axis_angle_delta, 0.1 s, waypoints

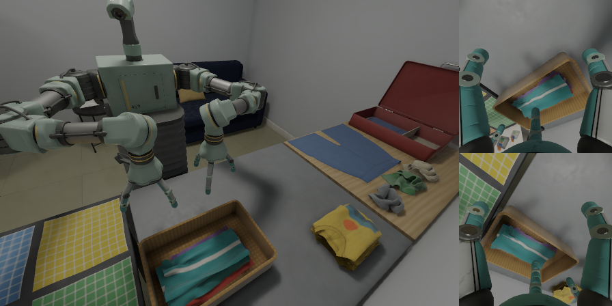R 514 -95 1000, 0 -1 -100, -14 99 -1, 142, tips 0 -82 146, 70 41 147, -71 41 147. L 514 121 999, 0 0 -100, 14 99 0, 142, tips 0 82 146, 71 -41 146, -71 -41 146. Base. Camera 959 -123 1492, -65 45 -61, 52 85 8

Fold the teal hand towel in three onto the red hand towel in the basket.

done
